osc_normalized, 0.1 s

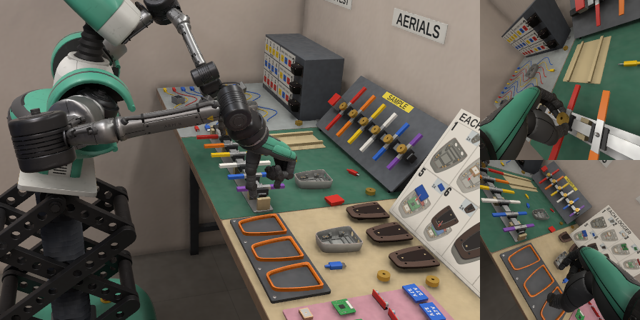R 397 -502 173, 0 0 -100, 91 42 0, 32, tips 15 14 125, 15 79 125, 7 44 74, -10 40 66, -21 39 59. L 464 50 73, -1 0 -100, -68 -74 0, 17, tips 16 -33 124, 23 -65 125, 6 -63 124, -10 -40 61, -21 -40 55. Base. Camera 64 -1384 670, 27 86 -42, 96 -28 4

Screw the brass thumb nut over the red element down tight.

[0.000, 0.000, 0.000, 0.000, 0.000, 0.000, 0.33, 0.000, 0.000, 0.000, 0.000, 0.000, 0.000, 0.000, 0.000, 0.000, 0.000, 0.000, 0.000, 0.000, 0.000, 0.000, -0.001, 0.003, -0.003, 0.001, 0.001, -0.345, 0.97, 0.000, 0.000, 0.000, 0.000, 0.000, 0.000, 0.000, 0.000, 0.000, 0.000, 0.000, 0.000, -0.001, 0.000, -0.008, 0.000, 0.000, 0.000]
